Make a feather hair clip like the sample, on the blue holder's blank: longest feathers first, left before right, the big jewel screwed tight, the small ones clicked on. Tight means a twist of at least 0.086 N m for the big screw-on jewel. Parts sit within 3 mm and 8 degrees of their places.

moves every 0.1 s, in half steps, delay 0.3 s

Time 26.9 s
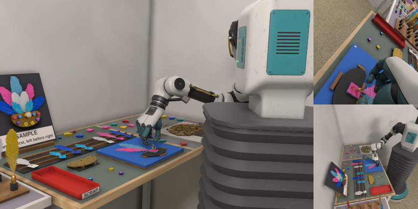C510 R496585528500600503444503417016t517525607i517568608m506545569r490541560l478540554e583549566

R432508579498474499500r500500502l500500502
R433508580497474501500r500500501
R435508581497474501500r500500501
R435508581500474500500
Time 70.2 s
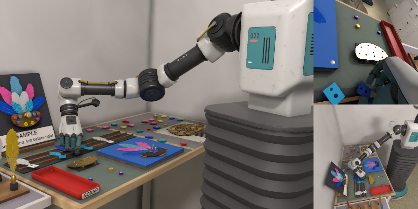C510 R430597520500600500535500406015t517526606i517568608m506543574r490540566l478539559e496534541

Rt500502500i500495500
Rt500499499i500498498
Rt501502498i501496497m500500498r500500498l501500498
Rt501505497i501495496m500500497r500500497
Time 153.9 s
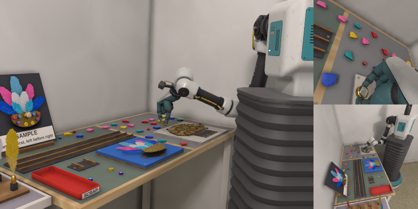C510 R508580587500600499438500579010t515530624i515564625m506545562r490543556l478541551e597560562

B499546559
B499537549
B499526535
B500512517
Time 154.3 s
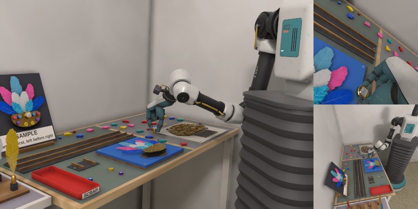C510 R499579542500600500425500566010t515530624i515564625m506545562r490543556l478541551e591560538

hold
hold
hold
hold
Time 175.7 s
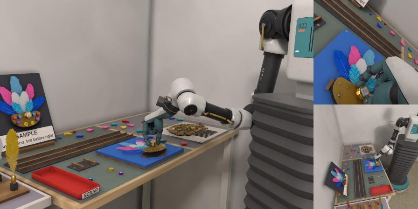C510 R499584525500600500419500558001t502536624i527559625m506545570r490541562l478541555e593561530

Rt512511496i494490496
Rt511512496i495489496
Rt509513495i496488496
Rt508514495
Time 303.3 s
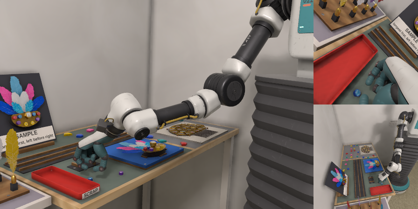C510 R454594469500600500406500535008t518530606i518564608m507543574r490540566l478539559e551529488

hold
hold
R502508501
R504518502
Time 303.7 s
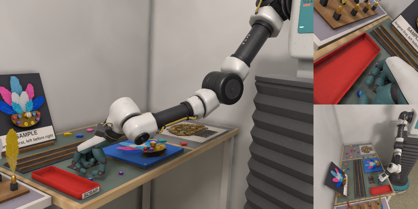C510 R454595468500600500406500535008t518530606i518564608m507543574r490540566l478539559e551528488

R504522502
R502516501
R502508501
hold
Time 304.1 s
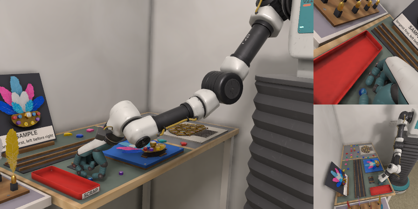C510 R454598469500600500406500535008t518530606i518564608m507543574r490540566l478539559e550528488

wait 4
R504496500i499501500
hold
hold
hold
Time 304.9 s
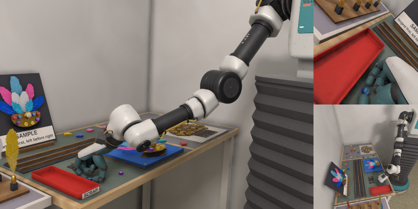C510 R454600469500600500406500535008t518530606i518564608m507543574r490540566l478539559e550527488

Rt500505500i500495500
hold
Ri501495500
Ri501495500
Rt500498499i500499499r500500499
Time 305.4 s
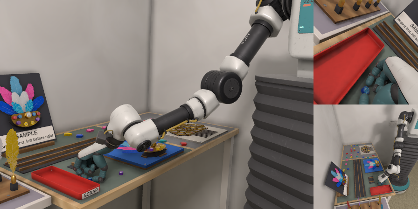C510 R454600469500600500406500535004t518534606i518561608m507543574r490540566l478539559e550528488

Rt500501498i500498498m500500497r500500497l501501498
hold
Rt501504499i501497499m500500497r500500497l501500497
Rm500500497r500500497l500500498
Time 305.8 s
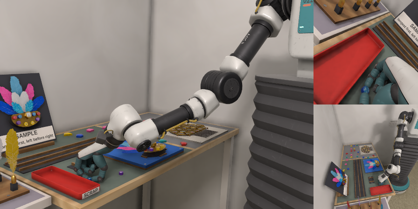C510 R454600469500600500406500535003t517533606i518559607m507543573r490540565l479539559e550528488

Rm500500497r500500497l500500498
Rt500503499i500497499m500500497r500500497l500500498
R503494499m500500497l500501498
R503478499t500502499r500501498l500501498
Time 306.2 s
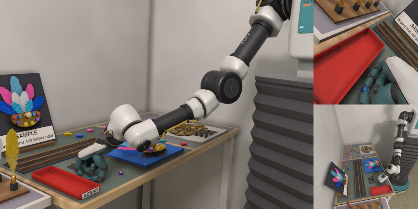C510 R454600469500600500406500535002t518534606i519559607m507543569r490540561l479540555e550528488

R503460499m500501498
R504436500m500501500r499502500
R508424507l500500501
R528436532i500498500m500500501
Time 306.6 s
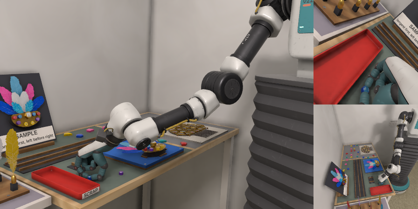C510 R454596469500600500406500535002t518534606i518559607m507544566r491541559l479541553e551529488

R551460560500502500500t500502500m500500501r500500501
R566480580500504500500
R568490583
R569496586501504498500t500502499m500500501
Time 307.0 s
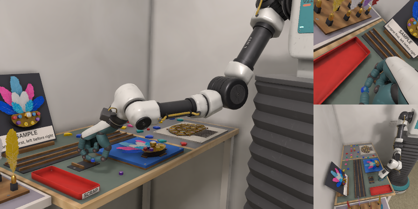C510 R460584475500600500407500536003t518534606i518559608m507544566r490542559l478541554e559535494

R572498585501504498500
R570498584500504500500
R570498584500504500500l501499501
R569496586
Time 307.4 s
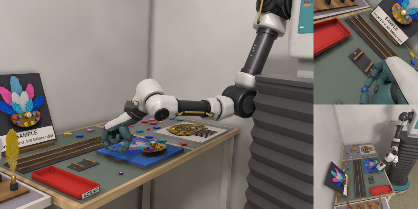C510 R474583493500600500408500538003t518534606i518559608m507544567r490542560l478541554e573542510

R570496584501504498500
R568498583501504498500
R566498580500504500500
R557498570
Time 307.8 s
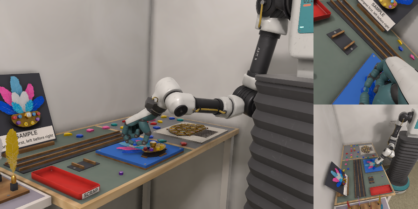C510 R488583511500600500409500541003t518534606i518559608m507544567r490542560l479540555e586543530

R551500560501502498500
R538502544501502498500
R527506531
R512504516
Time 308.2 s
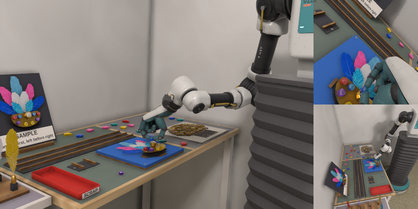C510 R500583527500600499409500542003t518534606i518559608m507544567r490542560l479540555e595536552

R503500504
hold
hold
hold
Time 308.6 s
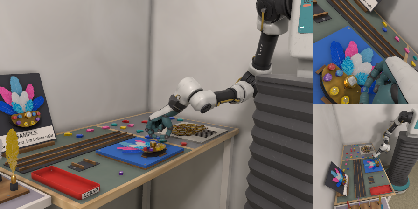C510 R504584531500600500410500543003t518534606i518559608m507544567r490542560l479540555e598532559

hold
R497500496
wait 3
R499506497
R498516499
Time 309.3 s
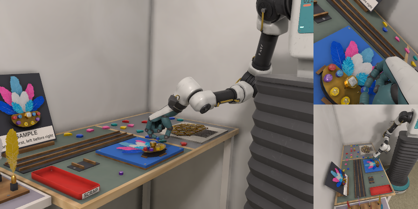C510 R504585531500600500410500543003t518534606i518559608m507544567r490542560l479540555e598532558

R498520499
R498516499
R499512497
R501508498
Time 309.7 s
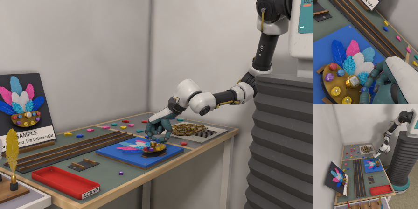C510 R503587531500600500410500543003t518534606i518559608m507544567r490542560l479540555e598533557

R501504498
hold
hold
R499498497t500501500
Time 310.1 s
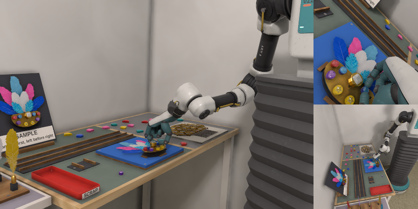C510 R503590531500600500410500543003t518534606i518559608m507544567r490542560l479540555e598534556

R499496497i500499500
Rt500499500i500501500
Rt500497500i500503500
R499488497t500496500i500503500
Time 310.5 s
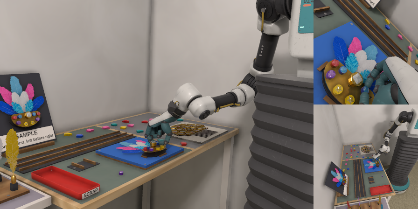C510 R503590531500600500410500543003t518534607i518559608m507544567r490542560l479540555e598534556

R499478497
R499480497t500499500i500502500m500500503r500500502l500500502
R501490498t500501500m500499505r500498503
Rm500500505r500498503
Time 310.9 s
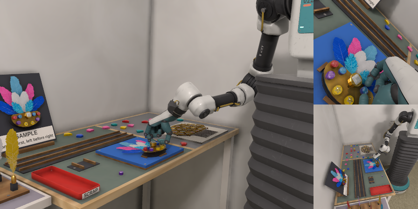C510 R503588531500600500410500543008t518530607i518562608m507544568r490542560l479540555e598533557

Rr500499503l500500502
Rm499500502
Rt500505500i500494500r500501502l500499503
R498498499m500500501
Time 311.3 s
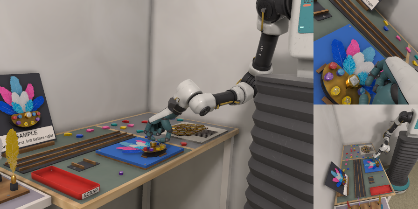C510 R504587531500600500410500543008t518531607i518563608m507544573r490540564l478540558e598533557

Ri501494500r500500501
Ri501494500
Rt500501500i501494500
Rt500497500i500499499
Rt500501499i500497498m500500499r500500499l501501499
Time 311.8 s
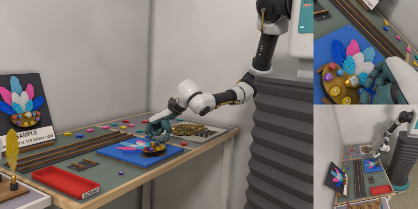C510 R503587532500600500410500543000t518535607i519557609m506544574r490540566l478539560e598533557

Rt500504500i500498500m499500500r500500501l501500500
R499496497t500504500i500497500r500500501
Rt500504500m500500501
R496496498t500505500
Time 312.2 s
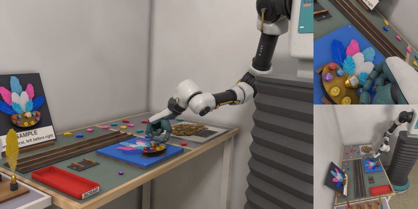C510 R503587532500600500410500543000t518535606i519553607m506544574r490540566l479539559e598533557

hold
R499500497t500501499i500498499m500500499r500500499l500500499
R501502498t500502498i501496498m500500497r500500497l500500498
R501506498l500500497
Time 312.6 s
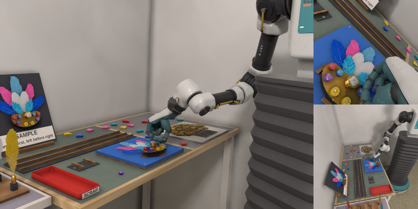C510 R503586532500600500410500543000t518540607i519552608m506543574r490540567l479539560e597533558

R501508498m500500497r500500497
R501512498m500500497r500501497l500501498
R502514496
R502520496t501504498i501496498l500501498
